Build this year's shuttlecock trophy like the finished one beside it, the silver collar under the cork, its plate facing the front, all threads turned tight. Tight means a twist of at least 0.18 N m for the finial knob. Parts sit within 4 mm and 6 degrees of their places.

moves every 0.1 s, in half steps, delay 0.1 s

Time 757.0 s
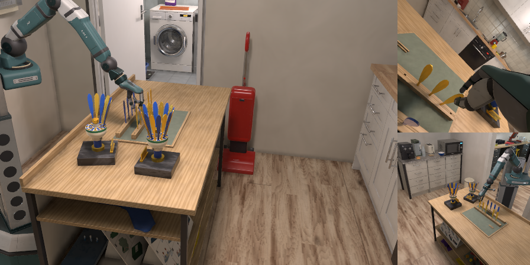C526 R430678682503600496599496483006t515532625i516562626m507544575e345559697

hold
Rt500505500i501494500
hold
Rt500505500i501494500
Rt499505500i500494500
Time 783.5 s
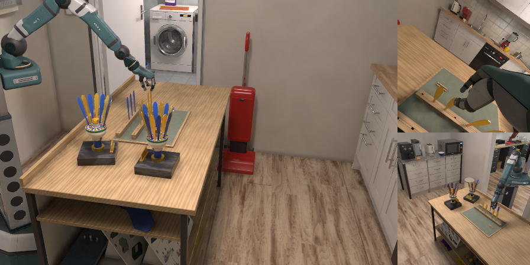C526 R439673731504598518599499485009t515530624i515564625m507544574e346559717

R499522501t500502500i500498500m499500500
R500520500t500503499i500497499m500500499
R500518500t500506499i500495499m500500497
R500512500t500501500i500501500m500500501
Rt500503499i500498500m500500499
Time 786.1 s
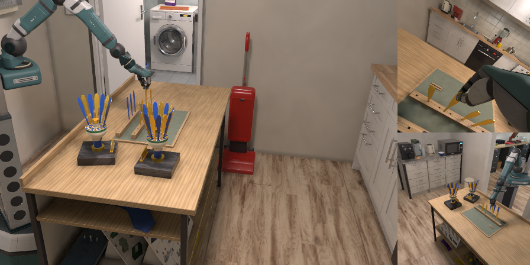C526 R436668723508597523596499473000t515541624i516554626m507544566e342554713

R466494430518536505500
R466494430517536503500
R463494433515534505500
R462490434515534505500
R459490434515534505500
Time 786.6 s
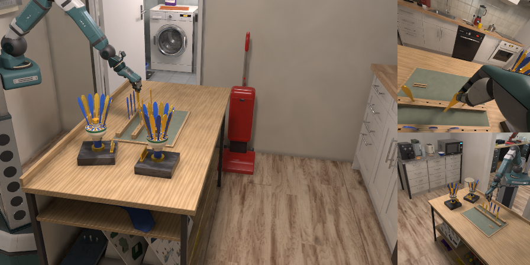C526 R427666706514593535583509445000t515541624i516554626m507544563e337549706

R457490436517536506500
R456488440517536506500
R454488441514534506500
R454486441514534506500
R453488443514534506500
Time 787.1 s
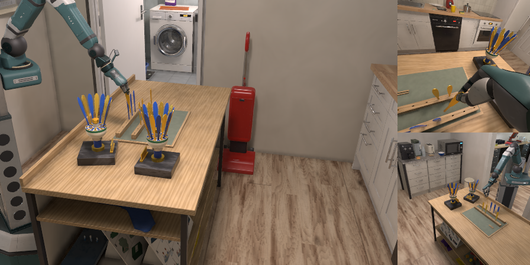C526 R416663691523587543560522423000t515541624i516554626m507544563e329544701

R450488445515536507500
R451486447515536507500
R451486450514534506500
R451488450514534506500
R451488450515536507500
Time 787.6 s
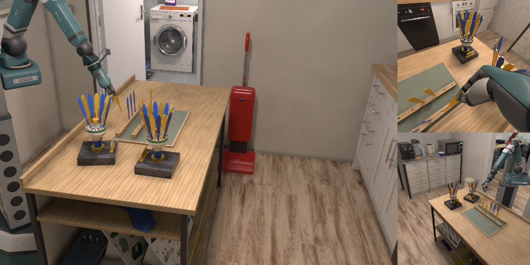C526 R404659677533583546532536412000t515541624i516554626m507544563e320539697

R451488452514536509500
R451488452513534507500
R451488452513534507500
R453490451513536507500
R454490452513536507500
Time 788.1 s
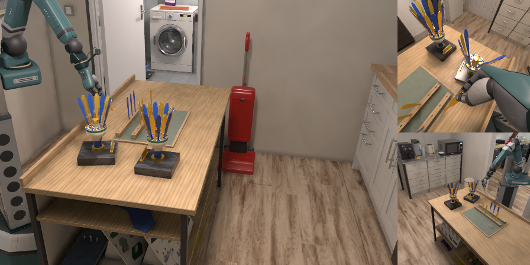C526 R391656665543579544500549413000t515541624i516554626m507544563e313536695

R454490452513536507500
R454492452513536507500
R456492451513536507500
R458492451513536507500
R460494450513536507500
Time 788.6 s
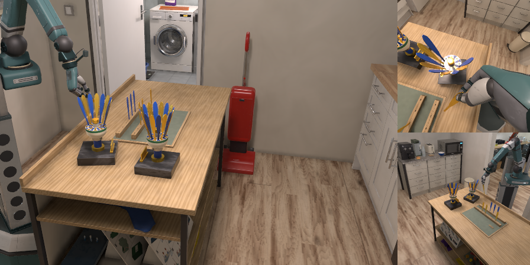C526 R380653653552577537469558425000t515541624i516554626m507544563e307535693

R461494448513536507500
R461496448511536509500
R464496448511536509500
R466496447510536507500
R470494446510536507500
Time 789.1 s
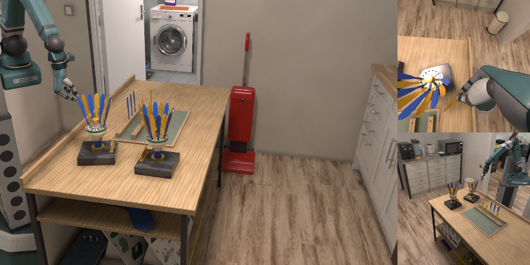C526 R370652640558577527442562447000t515541624i516554626m507544563e306535689

R471494447511536509500
R474494447511536509500
R478492449511536509500
R485490450511536509500
R494484456513536510500
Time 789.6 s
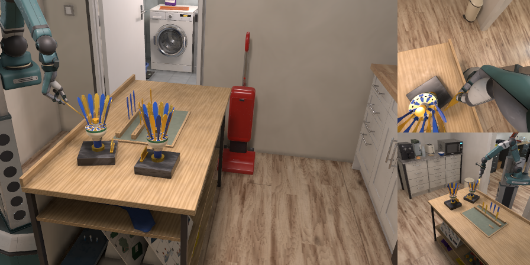C526 R363650625559579515425561476000t515541624i516554626m507544563e306538682

R505478465511534512500
R517476478510530510500
R527480491507524510500
R524500499503516506500
R513522502500508503500
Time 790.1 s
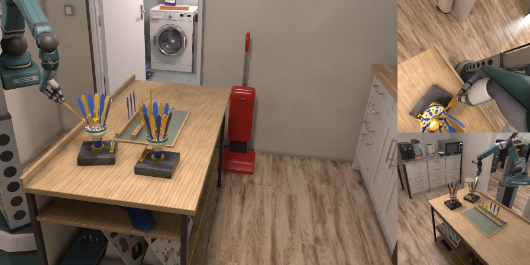C526 R364645617555583507416554505000t515541624i516554626m507544563e311542675

R504520501
R501508501500500500500
hold
hold
R499506499
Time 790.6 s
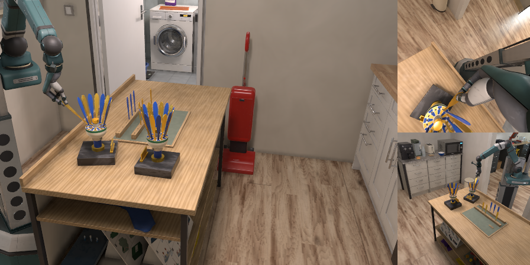C526 R366648617554584505416553508000t515541624i516554626m507544563e313544674

R500512497
hold
R500502500
hold
hold
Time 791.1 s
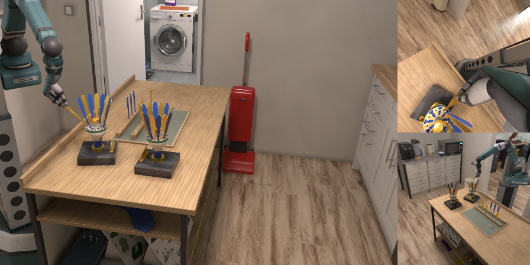C526 R366650617554584505416554508000t515541624i516554626m507544563e313544673

R500508500
R499514501
R499510501
R501504501
R507500507500498500500
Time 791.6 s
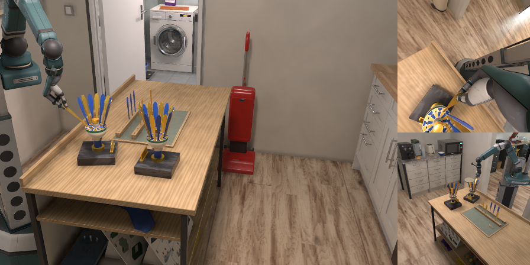C526 R366651617554584505416554508000t515542624i516554626m507544563e314545673

R512496513500496500500
R521490522500492500500
R528488529500490500500t503508497m500501499
R535490528500490500500
R536494520500492500500
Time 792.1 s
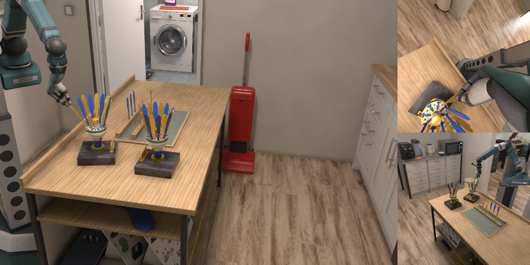C526 R370649621554584507416554504000t515541624i516554625m507544563e315544675

R531502512500494500500
R521506505500496500500
R510506502
hold
hold
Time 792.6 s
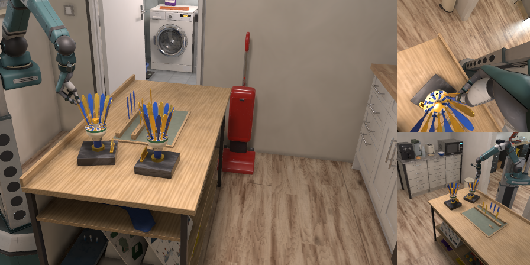C526 R377650624553584510415553500000t516540625i516553625m507545562e318545676

Rt501507498i501495498
Rt500502499i500498499
Rt500499500i500501500
Rt500497500i499503500
Rt500495500i499505500
Rt500493500i499509500m500499505
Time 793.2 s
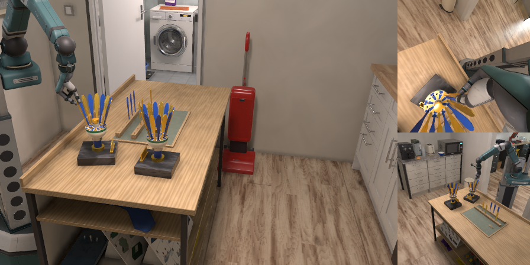C526 R377650624553584510416554500000t516538625i516554625m507545562e318545676

Rt500495500i499506500m500499504
Rm500499507
R499496499m500500503
R493482498
R486466500m500500502
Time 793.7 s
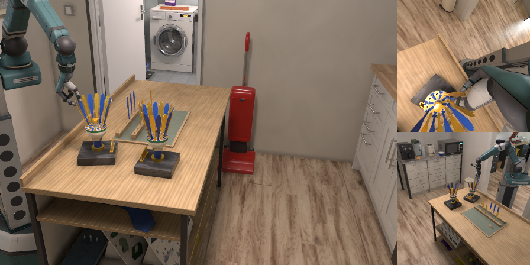C526 R377650624553584510416554500006t516532625i515562625m507544569e318545676

R484462510499494499500t499500500
R485470522497486494500t500498500i500502500
R492486535496476493500m499500502
R498498544495468491500t500498500m499500502
R503506547493464490500m500500502
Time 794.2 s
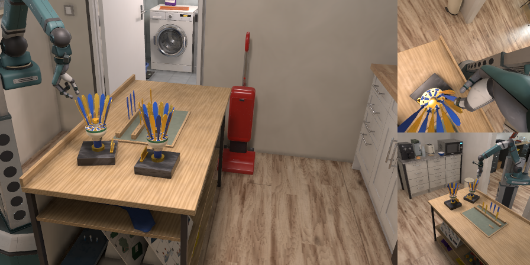C526 R374642628555582514418556491008t515531625i515563625m507544571e312540682

R508510545493462490500m500500502
R512510544492464491500m500500502
R512508541492464491500
R513508543492464491500
R513508543492464491500
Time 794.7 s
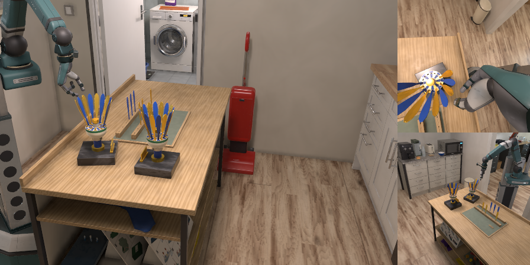C526 R376644641555579527431561461009t515530625i515564625m506543574e308536689

R515510541492464491500
R519510540490464493500
R519508540490464493500
R520508541490464493500
R520508541490464493500
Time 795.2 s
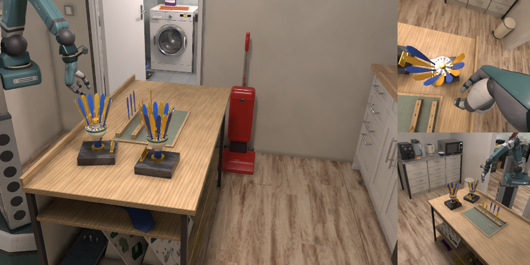C526 R380647652550578538454561436009t515530625i515564625m506543574e307535693

R522508540490464493500
R522510540490464493500
R523510541490464493500
R525510543489464494500
R525510543489464494500
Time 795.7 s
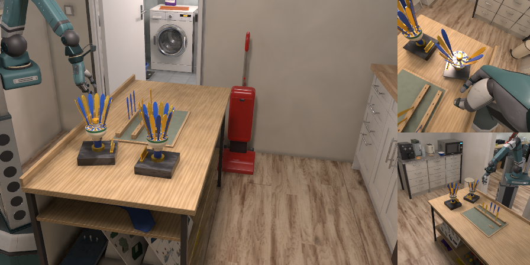C526 R385649663541579546482556419009t515530625i515564625m506543574e308534696

R525510543489464494500
R523510544489466494500
R525512546487466493500
R526512544487464493500
R526510544487464493500
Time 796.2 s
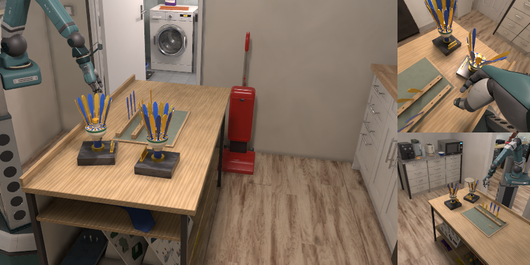C526 R391652674529582549513547413009t515530625i515564625m506543574e311535698

R526510544489466494500
R526512547489466494500
R526512547487464493500
R526512547487464493500
R526512547487466493500
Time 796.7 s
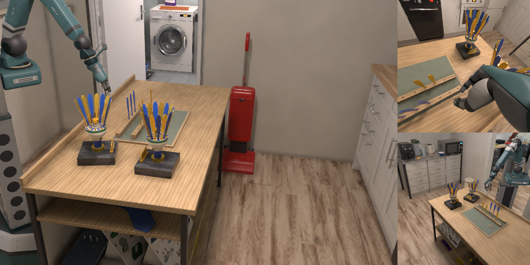C526 R398656685518587547544535418009t515530625i515564625m506543574e315536701

R527512549487466493500
R527512549486466494500
R526514550486464494500
R525514551486464494500
R527512551486466494500
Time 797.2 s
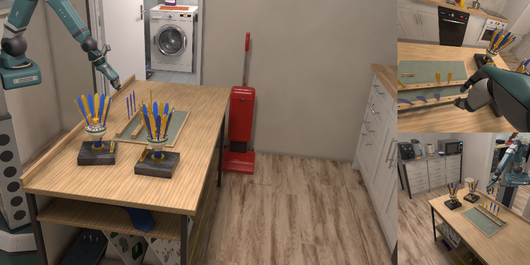C526 R404659697509592539571522433009t515530625i515564625m506543574e321539704

R526512550486466494500
R525512551485466493500
R524512554485466493500
R526510553485466493500
R525510551485468493500
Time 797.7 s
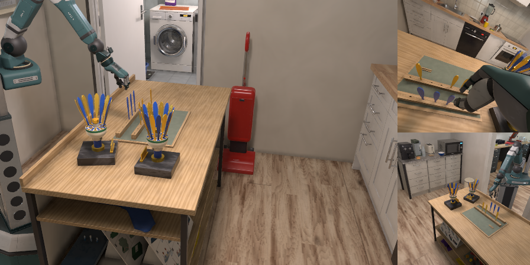C526 R411663710503596528590510457009t515530625i515564625m506543574e327542708

R522512551486468494500
R520516547486472494500
R515530536490480496500
R510538521494488497500
R504528510
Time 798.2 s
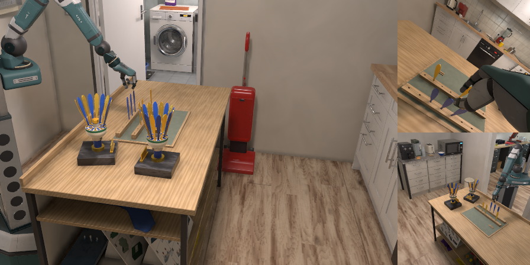C526 R417667721502599516598501481009t515530625i515564625m506543574e333546713

hold
hold
hold
R497514500497496497500
R496528499496494496500t500502500
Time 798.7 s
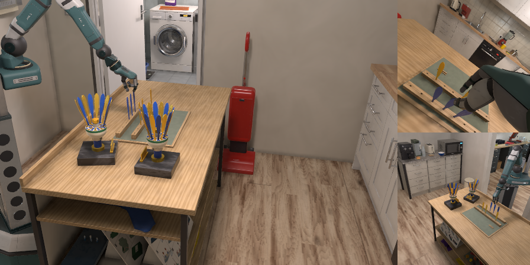C526 R417671722502599515599500484009t515530625i515564625m506543574e336548713

R497530500497496497500t500506499i500496499m500500499
R500524500t500502500i500498500m500500501
R500520500t500504499i500497499m500500499
R500518500t500499500i500502500m500500501
Ri500500501
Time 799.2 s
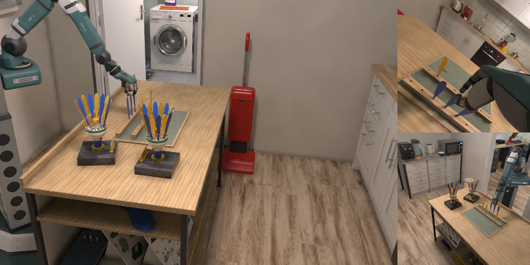C526 R417677722504599513599498486004t515533624i516562625m506543574e340552713

R500504500
hold
Rt500504500i501494500
Ri501493499
Rt500504500i501493499
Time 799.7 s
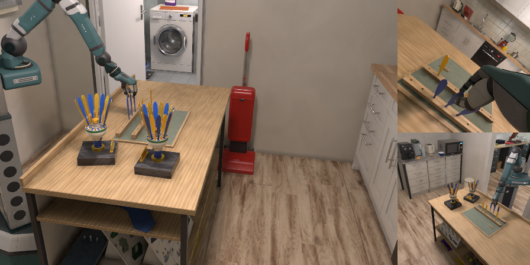C526 R417679722504599513599498486004t515533624i516561626m506543575e341553713

Rt499504500i500494500
Rt500504500
Rt500504500i500496500
Rt500501500
Rt500504499i501494498m500500499
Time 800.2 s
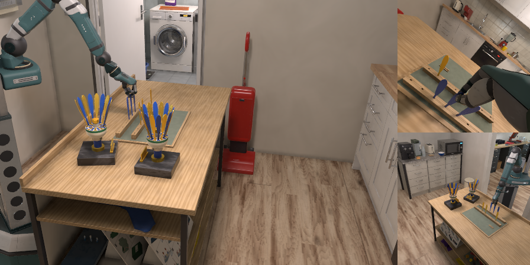C526 R417679722504599513599498486000t515539625i516553626m506543575e341553713

Rt501508497i502490497m500500497
hold
Rt501508497m500500497
R500488500i501491497m500500497
R500470500m500500497
R494454497500502500500m500500497
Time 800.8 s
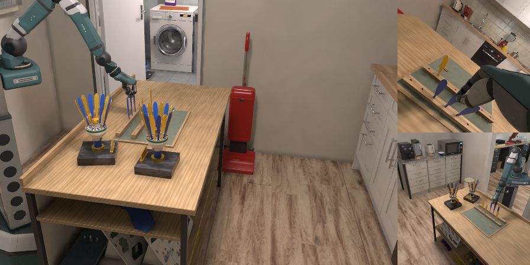C526 R417678722504599513599498486000t515539624i517551626m506543571e340552713

R489450491503506500500
R481456480506514503500m500500497
R470472463511522506500
R461484451514530506500m500500497
R459490445514532506500
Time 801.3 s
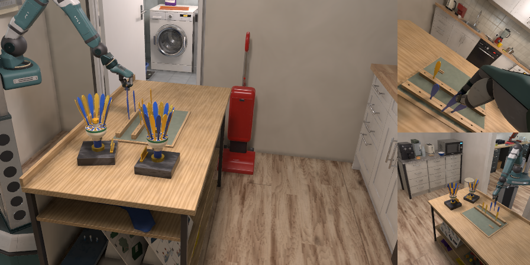C526 R413667718504598518597501477000t515538624i517551625m506544566e331544711

R460492441514534506500m500501498
R462492437514536506500
R463490436514536506500
R463488436513534507500
R464490434513534507500
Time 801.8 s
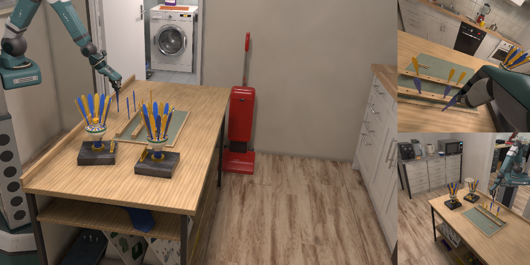C526 R402665703507595530585510448000t515538624i517551625m506544564e323540706

R466488433511534506500
R466488433511536506500
R466488433511536506500
R466488433511536506500
R467486434511534506500
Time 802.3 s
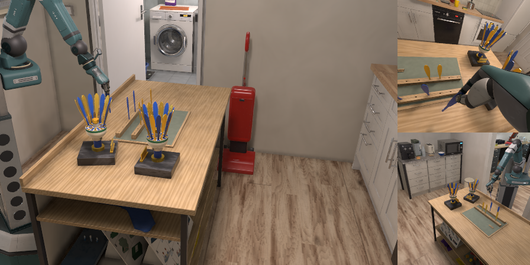C526 R393661687513592538563522426000t515538624i517551625m506544564e316537701

R467486434511534506500
R466488436511536506500
R466488436511536506500
R466488436511536506500
R467488437511536506500
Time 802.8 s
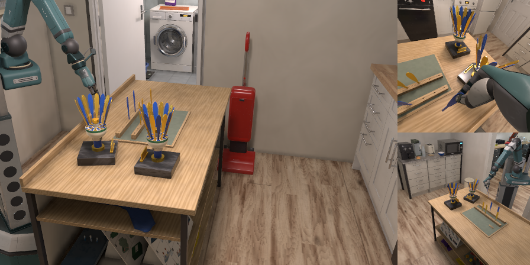C526 R385658671522588542535533413000t515538624i517551625m506544564e310535697

R467488437511534506500
R469488436511534506500i501493498m500501499
R469488436511536506500
R467490437511536506500
R469490439511536506500
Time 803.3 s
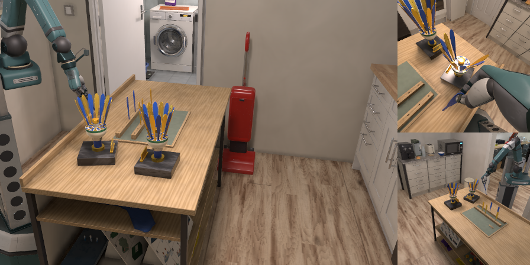C526 R377654655532584543504544410000t515538624i517551625m506545563e306534693

R469490439511536506500
R470490437511536506500
R471492436511536506500
R471492436510534504500
R473494437510534504500t502509497i501494498
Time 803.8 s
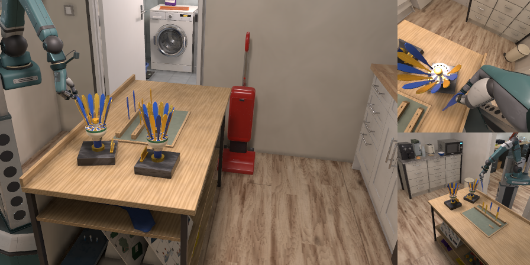C526 R370652639542581540472553420000t515538624i517551625m506545563e305535688

R474494436510536504500
R479494435511536506500
R480496436511536506500
R483494439510536504500
R487492440510536504500
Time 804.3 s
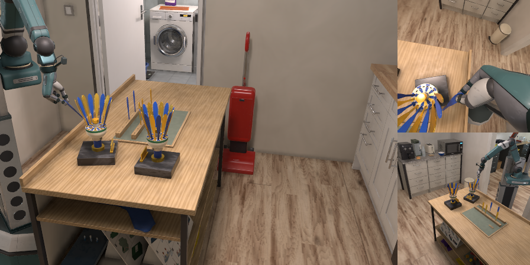C526 R364650622551580533447559439000t515538624i517551625m506545563e306538680

R494490448511536506500
R502486456511536506500
R513482473510532504500
R524482493508528506500
R525494506507520504500
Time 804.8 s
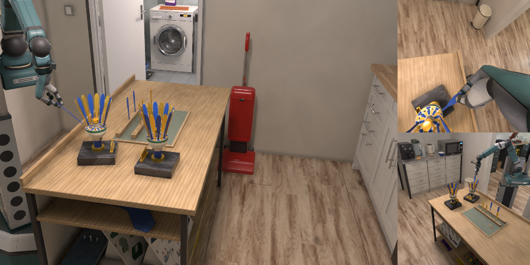C526 R364647609556580523428561466000t515538624i517551625m506545563e309543672

R515518507
R506524503501502501500
R501514501
hold
hold
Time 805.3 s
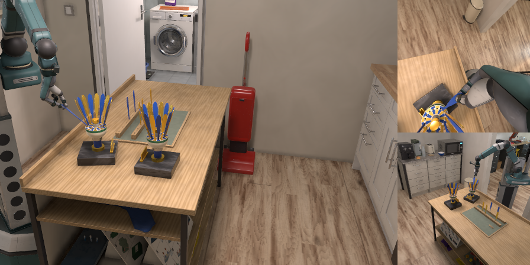C526 R367649610556580521424560475000t515538624i517551625m506545563e312545671

hold
R501504496
R506510494
R504508496
hold
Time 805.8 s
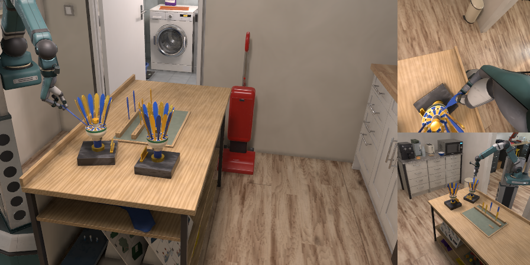C526 R368650609556580521424560475000t515538624i517551625m506545563e313546670

hold
hold
hold
R501508501
R501512501
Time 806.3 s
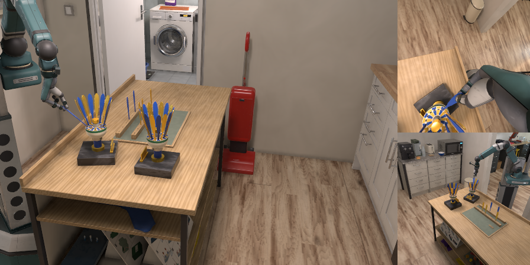C526 R368650609556580521424560475000t515538624i517551625m506545563e313546670

R501512501
hold
R506498506500498500500
R511492512
R519488520500494500500
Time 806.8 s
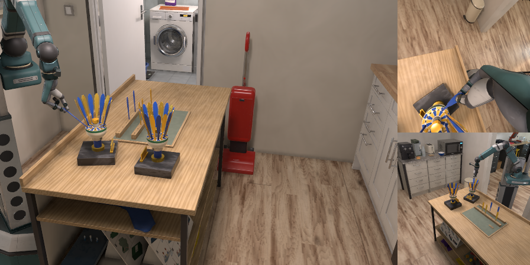C526 R369652610556580521424560475000t515538624i517551625m506545563e314547669

R526486527500492500500
R531488529500490500500
R535492528500490500500
R531500520500492500500
R522506512
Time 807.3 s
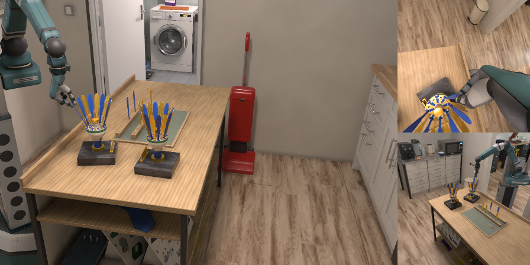C526 R375649616554580525426560469000t515538624i517550625m506545563e316546673

R510504504500498500500
hold
hold
Rt501506498i500497499
Rt500501500i500501500
Rt500498500i500502501
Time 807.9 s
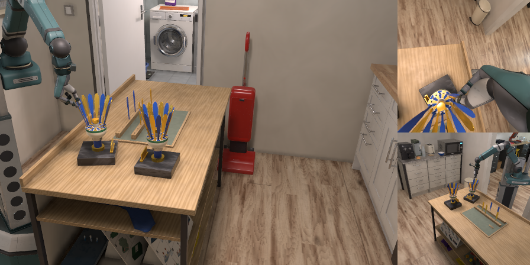C526 R378650618554580526427560468000t515536625i517550625m506545563e317546673

Rt500496500i499504501
Rt501492499i498517501m500499503
Rt501492499i498516499m500499506
Rt500497500i499511500m500499504
Rt500503500i500501499m500497505
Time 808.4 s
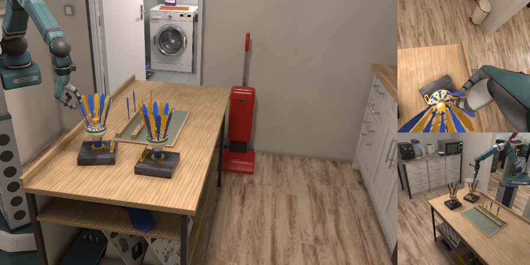C526 R378650618554580526427560468011t515528624i515563625m506544567e317546673

R496492499i500497500m500499504
R490474496500502500500m500499504
R489460497499500499500
R494456506497492497500m500500502
R505464517496482496500t500498500i500501500m500501502
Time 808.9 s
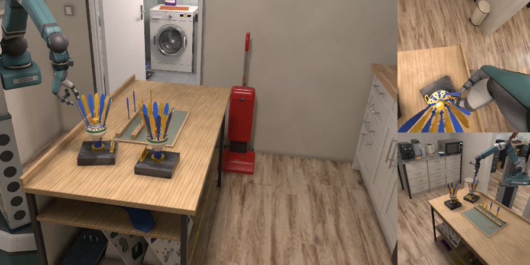C526 R377644617554580526427560467006t515532624i515562625m506543572e315544674

R518476530494472494500
R526484539492466494500
R529488542490464493500m500500501
R527492543490464493500
R529494544490464493500
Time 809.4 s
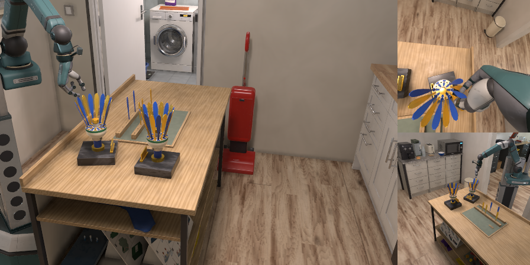C526 R382638626550579535443561444009t515530624i515563625m506543574e312540681

R530494543490466493500
R530496543490466493500
R530498546490466493500
R530500546489464494500
R533502546489464494500
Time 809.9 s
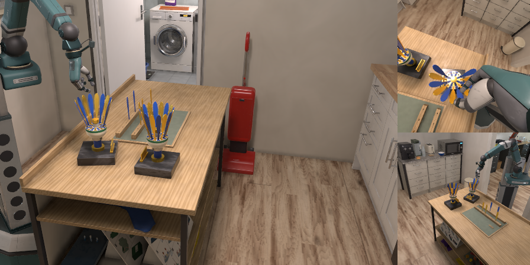C526 R390638638543580542468557424009t515530624i515563625m507543574e312538687

R533504546489466494500
R532506544489466494500
R530508546489466494500
R532510547489464494500
R533512546489466494500
